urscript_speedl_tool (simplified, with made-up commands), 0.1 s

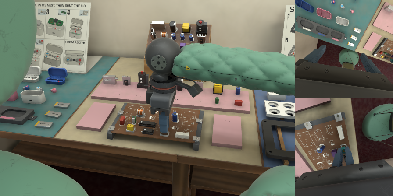R 26 475 636, 0 100 0, -24 0 -97, 11. L -415 264 792, 0 100 0, 99 0 -12, 110. Camera 1350, -2 52 86, 100 4 0

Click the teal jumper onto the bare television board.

right: speedl(in_tool([0.005, 0.002, 0.016, 0.02, 0.05, 0.00]), a=5)
right: rq_move(255)
left: speedl(in_tool([0.000, -0.001, 0.000, 0.00, 0.00, 0.00]), a=5)
left: rq_move(0)
